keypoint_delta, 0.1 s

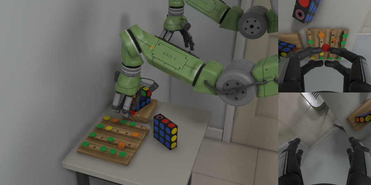R 132 552 1240, 0 100 0, -88 0 -48, 126, tips 18 -74 147, 18 74 147, -18 74 147, -18 -74 147. L -55 609 887, -14 99 5, -39 -1 -92, 16, tips 19 19 131, 18 -14 131, -18 -10 128, -18 7 128. Base. Camera 1518, -1 52 86, 100 2 0

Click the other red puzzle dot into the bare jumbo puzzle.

R500500500 L547501515508500514496500486t500495497i500506497m500501500r500499500 B500500500
